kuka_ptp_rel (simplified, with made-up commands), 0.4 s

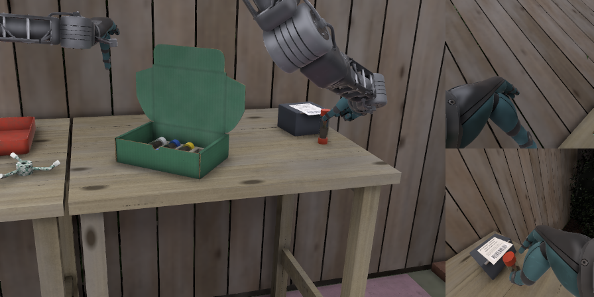R joints 6 35 -8 62 105 -37 -21, 554 -380 89, 21 74 -64, 96 -27 0, 29, tips 15 17 124, 15 77 126, 6 44 74, -10 40 66. L joints -42 26 -39 133 -92 -70 92, 295 195 253, 64 29 -71, -65 -29 -70, 96, tips 15 12 123, 21 -106 124, 4 -106 125, -13 -107 122. Torso joints 561. Base. Camera -749 -751 458, 82 46 -34, 49 -87 3

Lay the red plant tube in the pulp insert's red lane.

R: PTP_REL {A1 1.30, A2 -2.35, A3 -0.69, A4 -2.15, A5 -0.64, A6 0.82, A7 -1.58}
R: GRIP(28.9)
